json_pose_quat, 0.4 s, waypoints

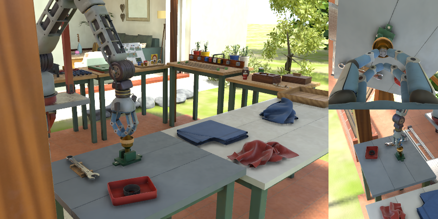R 678 160 134, 0 0 -100, 91 42 0, 14, tips 18 -15 146, 18 15 147, -18 6 143, -18 -6 143. Camera 1692 -491 590, -73 62 -29, 65 76 0
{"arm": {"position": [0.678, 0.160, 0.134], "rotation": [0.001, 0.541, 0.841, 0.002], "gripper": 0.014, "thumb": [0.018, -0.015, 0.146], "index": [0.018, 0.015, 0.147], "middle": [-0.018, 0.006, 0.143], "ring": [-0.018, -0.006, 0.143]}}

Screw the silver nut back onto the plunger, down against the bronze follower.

{"arm": {"position": [0.662, 0.161, 0.134], "rotation": [0.002, 0.860, 0.510, 0.001], "gripper": 0.000, "thumb": [0.018, -0.003, 0.141], "index": [0.018, -0.002, 0.139], "middle": [-0.018, -0.002, 0.140], "ring": [-0.018, 0.002, 0.139]}}
